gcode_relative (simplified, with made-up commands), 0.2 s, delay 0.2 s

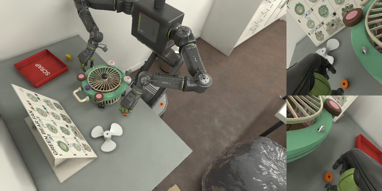R 461 -172 38, -1 0 -100, 100 -1 -1, 24, tips 15 20 125, 15 74 125, 6 44 74, -10 40 66, -21 39 59. L 517 241 61, 0 -1 -100, -100 1 0, 24, tips 15 -20 124, 16 -74 126, 6 -44 74, -10 -40 66, -21 -39 59. Base. Camera 955 625 962, -51 -34 -79, -67 74 12

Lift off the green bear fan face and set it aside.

T2 G91 G1 X0.0 Y0.0 Z0.0 A0.0 B0.0 C0.0 S93.6
T2 M100 (thumb) -0.2 13.0 -2.4
T2 M100 (index) 4.1 -10.2 -2.2
T2 M100 (middle) 2.3 -49.8 18.9
